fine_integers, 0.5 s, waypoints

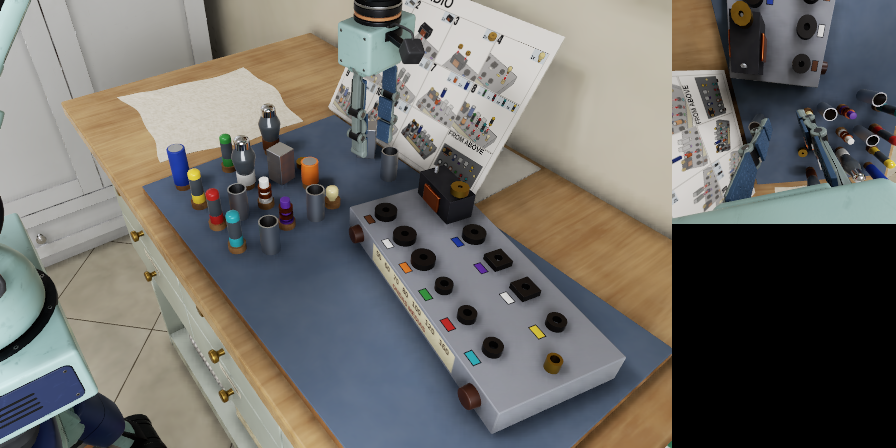R 589 36 146, 1 0 -100, -99 -16 -1, 45. Base. Camera 117 -523 600, 44 61 -66, 81 -59 0
58889,3559,14624,-23893,20325,-93,4546,0,0,0

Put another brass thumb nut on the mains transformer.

57536,8340,13824,-28910,12260,-43,4546,-4,-1,0
